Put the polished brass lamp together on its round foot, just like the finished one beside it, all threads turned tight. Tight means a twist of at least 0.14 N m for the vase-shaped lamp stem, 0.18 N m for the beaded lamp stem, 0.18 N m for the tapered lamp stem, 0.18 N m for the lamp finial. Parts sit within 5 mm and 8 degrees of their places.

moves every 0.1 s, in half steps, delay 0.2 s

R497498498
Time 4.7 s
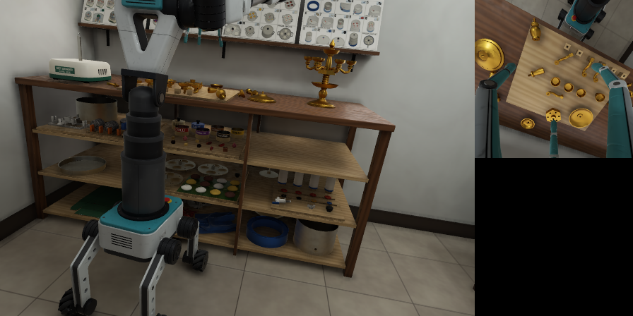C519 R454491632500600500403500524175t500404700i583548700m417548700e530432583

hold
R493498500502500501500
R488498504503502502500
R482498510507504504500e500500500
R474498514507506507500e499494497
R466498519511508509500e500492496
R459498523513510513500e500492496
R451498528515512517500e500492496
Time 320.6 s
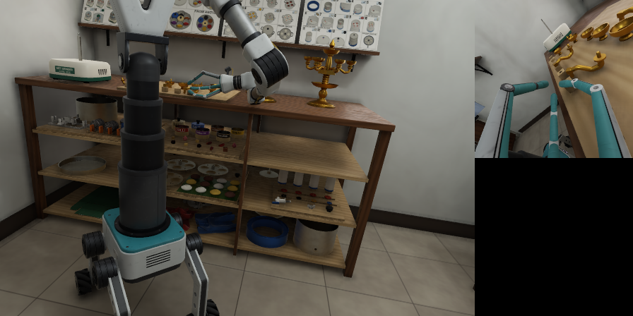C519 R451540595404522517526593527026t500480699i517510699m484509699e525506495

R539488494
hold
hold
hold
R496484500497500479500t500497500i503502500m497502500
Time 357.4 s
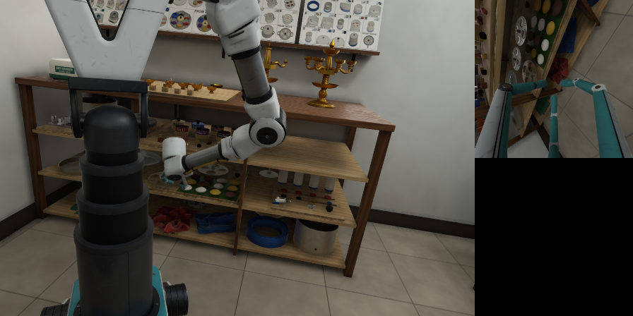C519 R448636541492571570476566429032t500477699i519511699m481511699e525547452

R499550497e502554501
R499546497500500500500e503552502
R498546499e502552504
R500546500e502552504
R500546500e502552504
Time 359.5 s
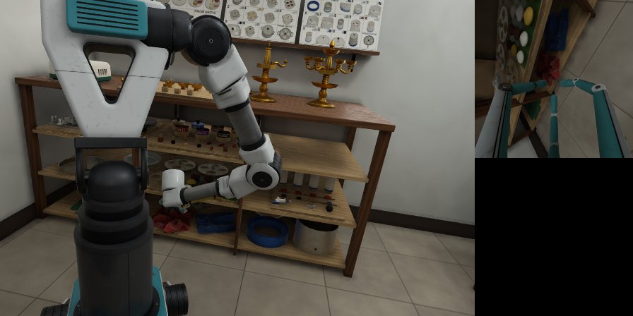C519 R447663542493571570476567430032t500477699i519511699m481511699e526576453

R502562494e496554495
R500562496500500500500e497554498
R499556497e498552499
R501550498e500550500
R501546498500500500500e500550500
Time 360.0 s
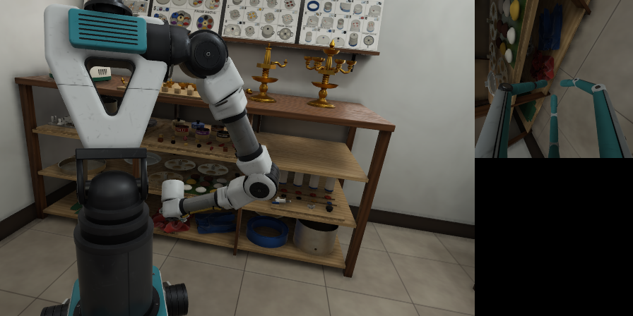C519 R448677541493572569476566429032t500477699i519511699m481511699e525588452

R501546498e500550500
R498546499e499550502
R500546500e499550502
R499544502e497550501
R498542503502500501500e498550499
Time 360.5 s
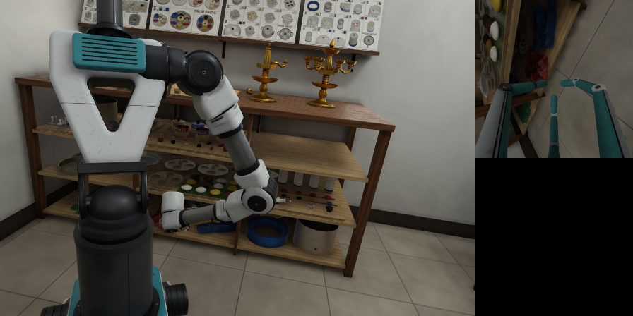C519 R448688541493572569476566429032t500477699i519511699m481511699e525599452

R497532505e500548500
R496516507503500502500e501538498
R497500508
hold
R500496500
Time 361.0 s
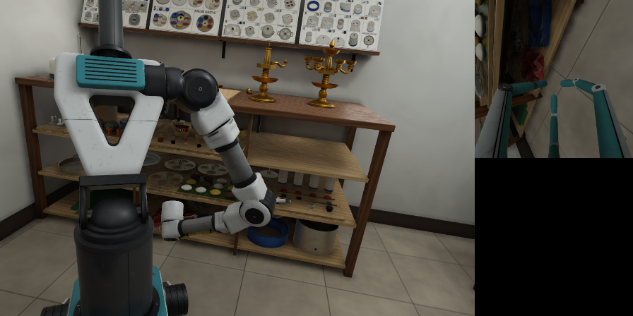C519 R447694542492571570475566429032t500477699i519511699m481511699e526608451

hold
hold
hold
R522502481502490489500t500502500i497499500m502498500
R548506462507480478500t500506499i492495498m507495498
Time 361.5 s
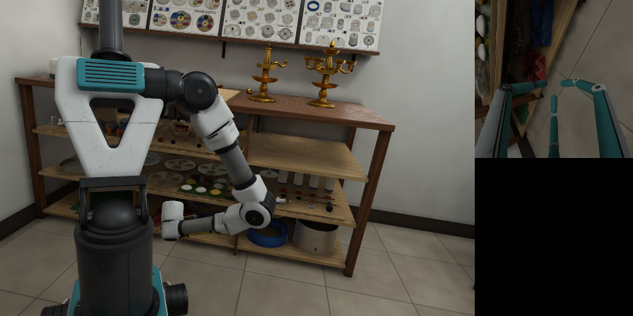C519 R447693542492571570475567430032t500477699i519511699m481511699e526607451

R577510440510462462500t500501500i498499500m502499500
R591512428514450449500i502501500m498501500
R600514422515438436500m496503501
R601514420516430427500
R600512422516426423500
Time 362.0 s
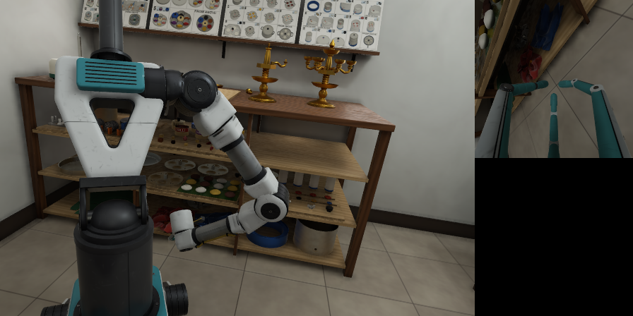C519 R462696530492568573516573433029t500479699i518510699m482510699e539597451

R597512422519426419500
R596512424520426418500
R595512426521426416500
R595512426519428415500
R595512426519430415500
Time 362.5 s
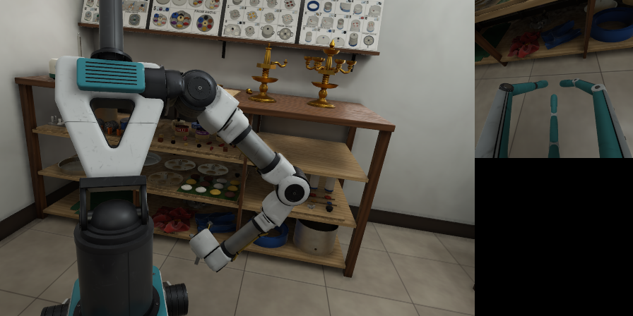C519 R486699512491563577588541477030t500479699i518511699m482511699e550585454

R597512422519432415500
R600512422521434416500
R601512420518442424500
R598512425515450431500
R584510435513462447500
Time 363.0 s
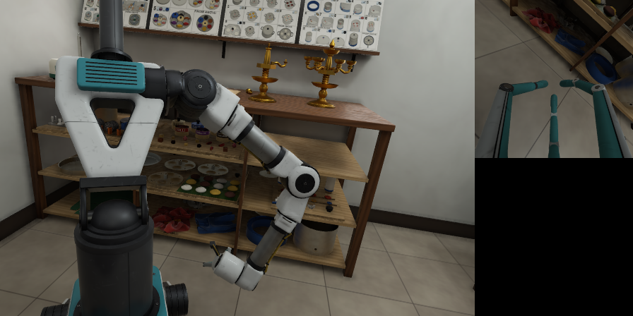C519 R505701496490559580596485523030t500479699i518511699m482511699e553580452

R565508447508474462500
R539504468504486479500
R517500485
hold
hold
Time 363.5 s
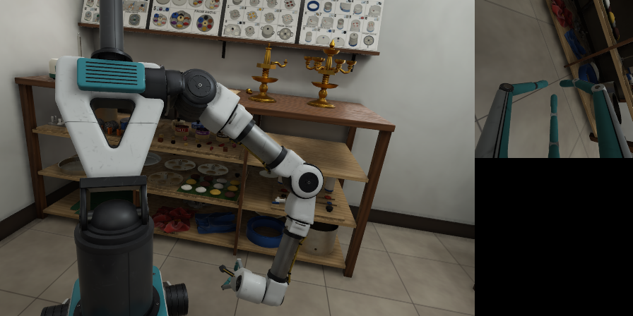C519 R518703486490557581582459539030t500479699i518511699m482511699e554579449

hold
hold
hold
R502498501
hold
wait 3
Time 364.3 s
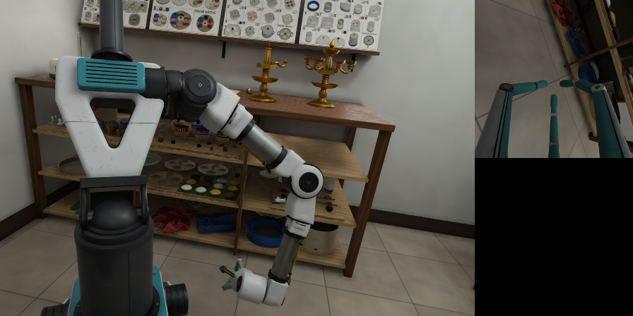C519 R518703486490557581582459539030t500479699i518511699m482511699e554579449

B503502500
B509506499
B515510497
B521514496
B528517495
B534521495
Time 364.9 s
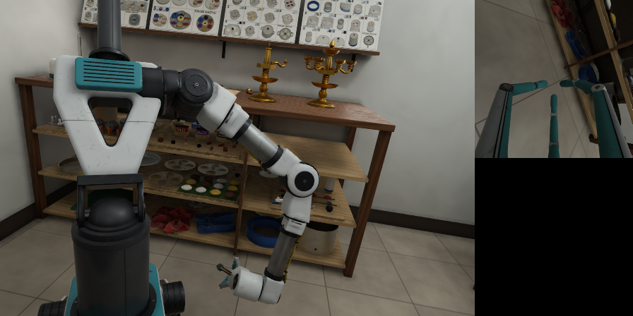C519 R514703490490557581583459539030t500479699i518511699m482511699e549579452

B539524494
B543528493
B548530492
B552533492
B556535491
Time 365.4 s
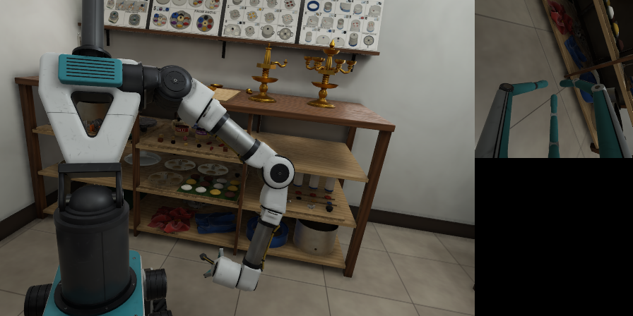C519 R496703503492557582583459537030t500479699i518511699m482511699e531579464

B559537490
B561538490
B562539490
B563540490
B563540490
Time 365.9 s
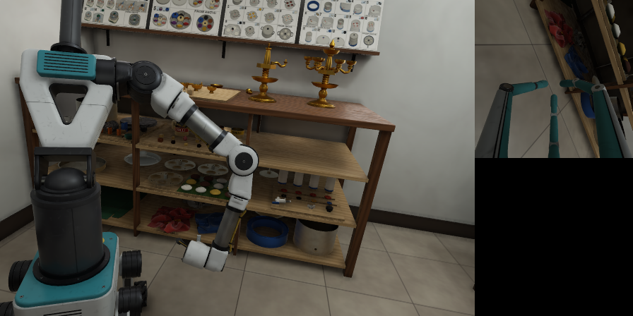C519 R469703525496557582585459533030t500479699i518511699m482511699e504579483

B563539490
R500498500 B562538490
B560538491
B558537491
B555534491
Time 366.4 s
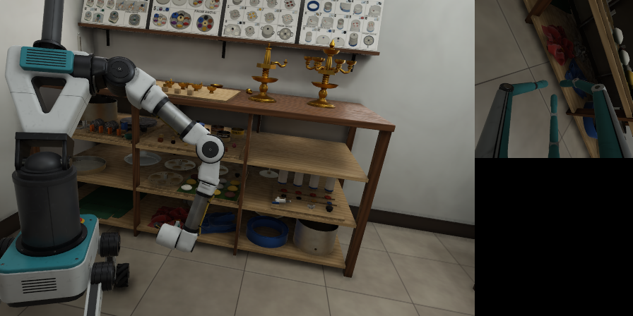C519 R443703548499557582586459530030t500479699i518511699m482511699e477579505

B551532492
B547529493
B542527493
B537523494
B531520495
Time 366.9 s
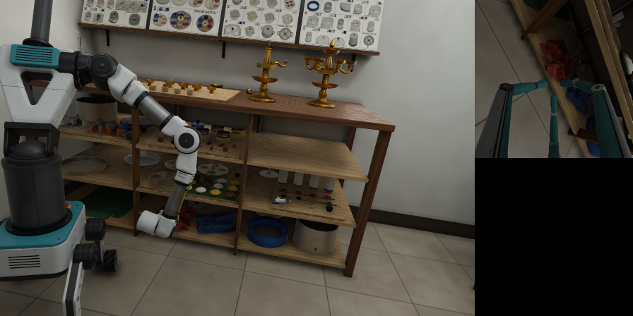C519 R426703564501557582587459528030t500479699i518511699m482511699e456579522

B526516496
B520513497
B513508498
B506504499
hold
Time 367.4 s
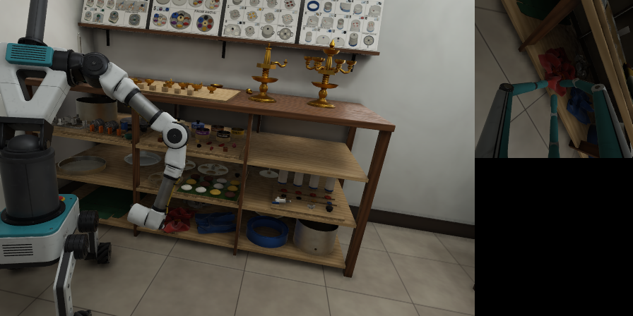C519 R416703574502557582587459527030t500479699i518511699m482511699e446579531

hold
hold
R502498501
R509502513503492499500
R518510528503488499500
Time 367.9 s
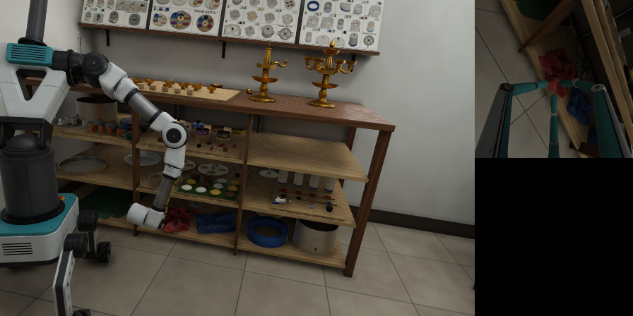C519 R416703574502557582587459527030t500479699i518511699m482511699e446579531

R518518550504492500500
R514524566504502500500
R507530581504512500500
R508534588506518499500
R504536593507522500500
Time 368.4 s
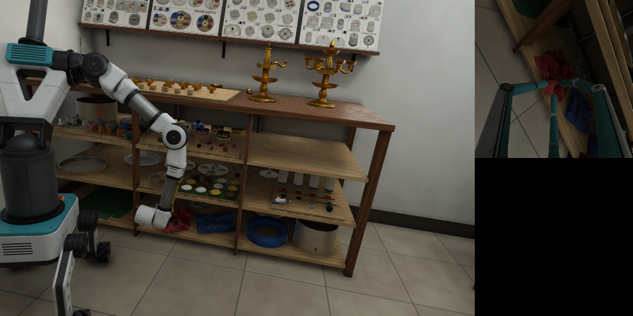C519 R419708585500555584586458528030t500479699i518511699m482511699e444582535

R504538590507524500500
R501536587507524500500
R500534578506524499500
R502530570503524499500
R502526560500522500500
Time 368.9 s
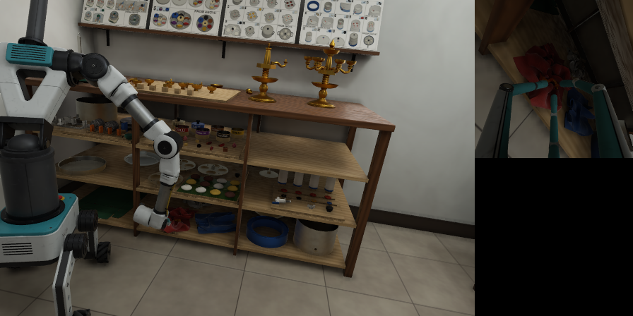C519 R421716604515550585590457510030t500479699i518511699m482511699e435593537

R505520548500518500500
R505514537500514500500
R504510524
R503506518498506499500
R501504510
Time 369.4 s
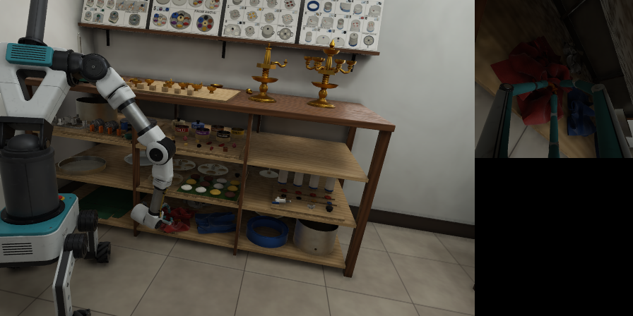C519 R423721615526550583590457498030t500479699i518511699m482511699e429600539

hold
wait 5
R502498501
R502502504500502500500
R503506507
R503506509500504500500
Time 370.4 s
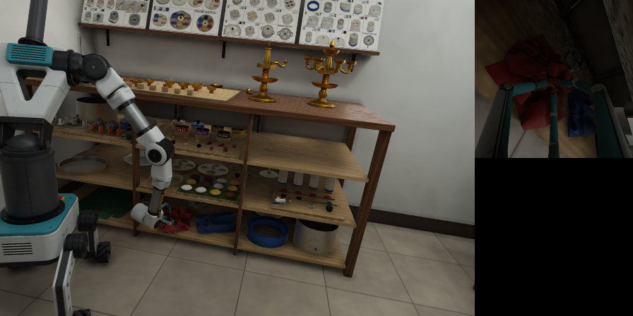C519 R424722616527550582590456497030t500479699i518511699m482511699e428600540

R502506511499504502500
R502504511496506502500
R502506511
R503506509494504501500
R502506511494502501500
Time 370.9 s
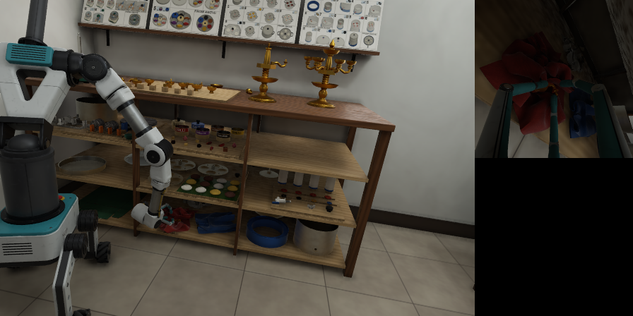C519 R425724618529552580590457495030t500479699i518511699m482511699e426602541

R503504509493504503500
R503504509493502503500
R502506508493502503500
R503506509493500503500
R503506509493500503500
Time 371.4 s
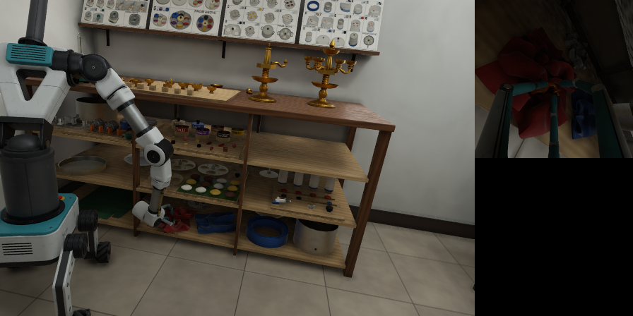C519 R425726620530556578591459495030t500479699i518511699m482511699e427601542

R505506510493500503500
R502506511492500502500
R502506511492500502500
R502506508492500502500
R503506507493500503500
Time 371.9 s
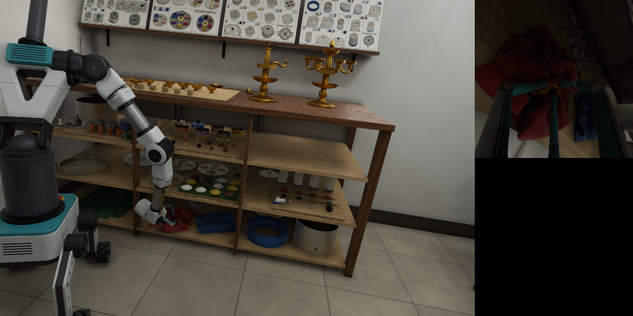C519 R426729622529560574592460497030t500479699i518511699m482511699e427601544

R501508506493500503500
R501506506493500503500
R501506506494500501500
R501504506494500501500t500499501
R501506506494500501500
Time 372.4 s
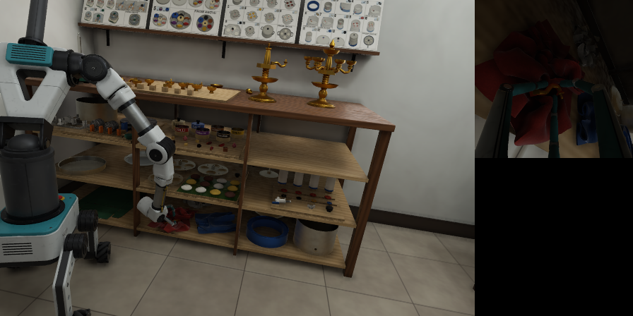C519 R427731623527565571593462499029t500479699i518511699m482511699e428600545

R500504504
R501502503497500501500
R500502500497500501500
R500496500500500500500t500498500
R500496500500500500500t500497500
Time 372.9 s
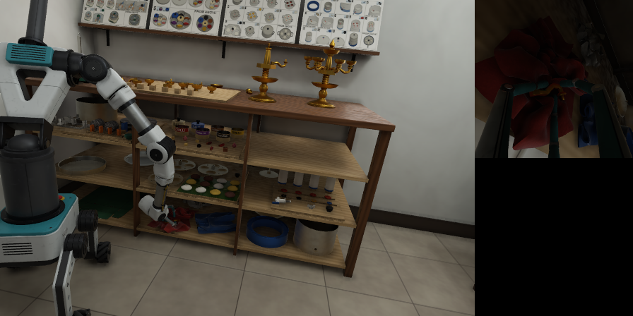C519 R427733624527567569593463500029t500480700i518511699m482511699e428600546

Rm499499501
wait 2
Rm498500501
Rm501499500
R497496501499504502500t500504501i496498501m505497500
R494496501497508501500t500504500
R492496502497510501500t500505500i496498500m505497500
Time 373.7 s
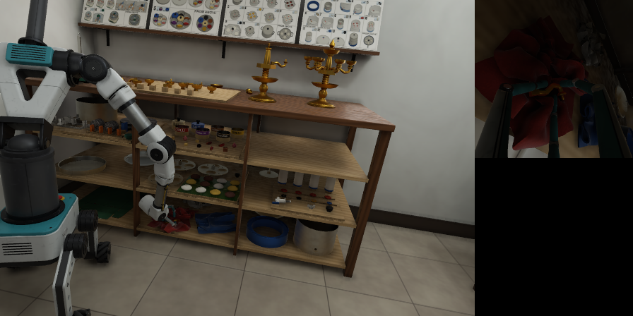C519 R427732624527568568593463500027t500479699i518510699m483509700e428600546

R494498501t500506500i495497500m505497500
Ri495497499m505497499
R500500500t500505500i495497500m505497500
R500500500t500501500i495497500m501500500
hold
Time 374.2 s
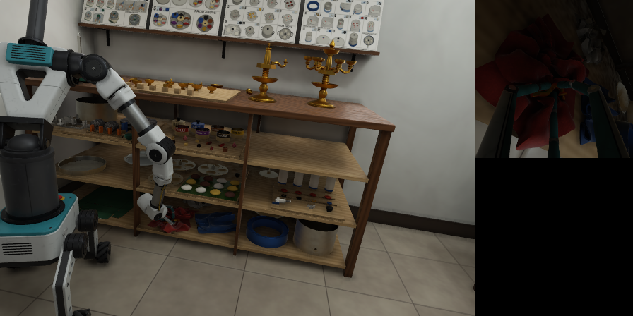C519 R426733624529569566593464497012t500487700i511507699m490506700e427601546

R498500499i496497500
R500500500i495497500
R500502500
Rt500499500i495497500
Rt500503499i496498498m504496498
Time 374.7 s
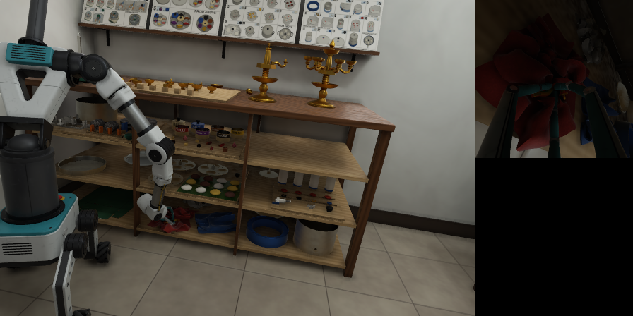C519 R426733624529569566593464497007t500488700i505503700m491507700e427601546

Rt500507497i491495495m509493496
Rt500508497i490495495m510492496
Rt500508497i490494495m510492496
Rt500506499i491495497m507493497
Rt500507498i490494496m509492496
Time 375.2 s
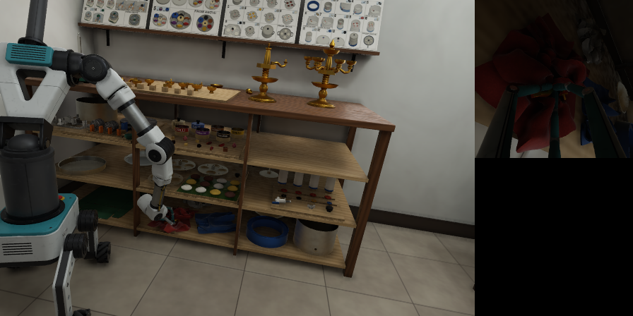C519 R426733624529569567593464497003t500490698i503502699m493507699e427601546

Rt500508498i489494496m510491496
hold
Rt500509497i487493494m511490495
hold
hold
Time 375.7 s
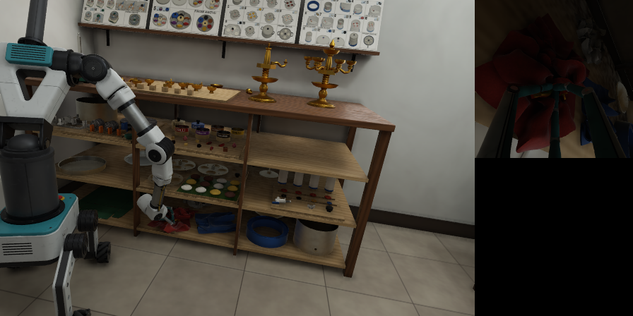C519 R426733625529569567593464496001t500491699i503501699m494507699e427601546

hold
R498502496t500507498i490494496m509491496
R496502495500498500500t500502499i497499498m502494498
Rt500495501i507505500m494499500
Rt500492501i512507501m490501501
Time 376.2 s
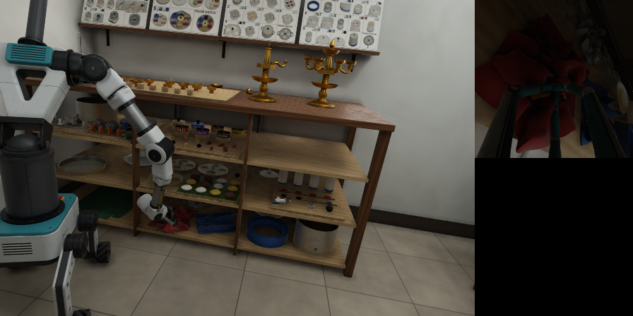C519 R426733625529568567593464496001t500492698i502501699m495508699e427601546

Rt500491501i512507501m489500501
Rt500493501i507504501m490500501
Rt500494501m493500500
R501500498t500494501m495500500
Rt500494502m497500501
